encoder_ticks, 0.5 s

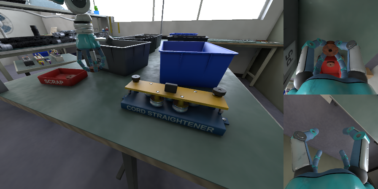R joints 79 92 -62 131 106 -89 68, 341 -326 194, 0 1 -100, 99 -16 0, 80, tips 0 -47 123, 47 0 123, 0 46 123, -46 0 123. L joints 90 74 -100 95 -79 67 -87, 491 381 68, 1 0 -100, -54 -84 0, 32, tips 0 22 123, 24 0 123, 0 -23 122, -22 0 122. Torso joints 360. Base. Head 22 32. Camera 161 33 211, 78 31 -54, 37 -93 0
2949,3089,1348,3543,3257,1039,2826,80,0,-47,123,47,0,123,0,46,123,-46,0,123,3069,2888,913,3125,1148,2806,1053,32,0,22,123,24,0,123,0,-23,122,-22,0,122,360,0,0,2048,2295,2417

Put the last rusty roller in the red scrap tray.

2949,3090,1348,3544,3257,1039,2827,81,0,-47,123,47,0,123,0,47,123,-47,0,123,3026,3018,908,3068,1178,2803,852,18,0,0,111,-7,0,105,0,7,105,7,0,105,360,0,0,2048,2294,2417
